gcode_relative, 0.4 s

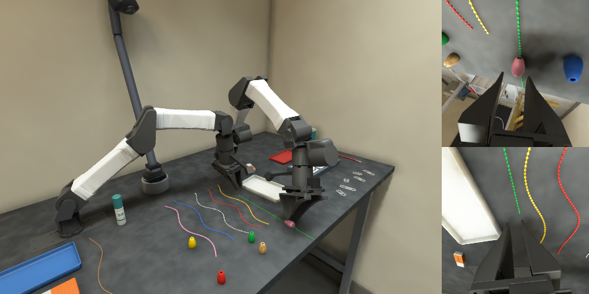R 253 202 37, -2 17 -99, -3 -99 -17, 18. L 478 202 35, 33 -34 -88, 28 92 -26, 35. Camera 786 -318 476, -72 60 -36, 64 76 -2

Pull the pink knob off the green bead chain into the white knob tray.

T1 G91 G1 X4.2 Y-2.5 Z-23.6 A-2.2 B1.0 C-0.3 S18.3
T2 G91 G1 X-0.1 Y-0.2 Z-14.5 A0.0 B-0.2 C0.2 S35.0
